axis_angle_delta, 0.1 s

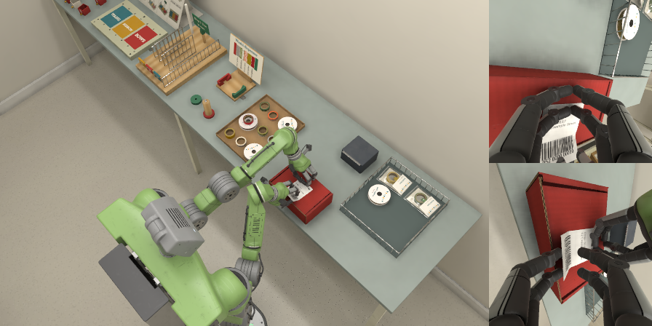R 560 2 113, 61 -7 -79, 78 -9 61, 21, tips 18 -18 147, 18 19 147, -18 18 147, -18 -19 147. L 667 0 97, 7 -47 -88, 8 -88 47, 0, tips 18 10 145, 18 -4 143, -18 -6 142, -18 7 146. Base. Camera -55 -597 1789, 30 43 -85, 73 -68 -9

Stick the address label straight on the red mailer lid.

right position: 0.1 0.0 0.0; gripper: 1.3; thumb: 0.0 0.5 0.0; index: 0.0 -0.5 0.0; middle: 0.0 -0.6 0.0; ring: 0.0 0.6 0.0
left position: -0.5 1.1 1.4; rotation: -0.15 0.99 0.05 0.1; gripper: 0.1; thumb: 0.0 -0.2 -0.1; index: 0.0 -0.2 0.1; middle: 0.0 -0.1 0.1; ring: 0.0 -0.5 -0.2
base: 0.0 0.0 0.0
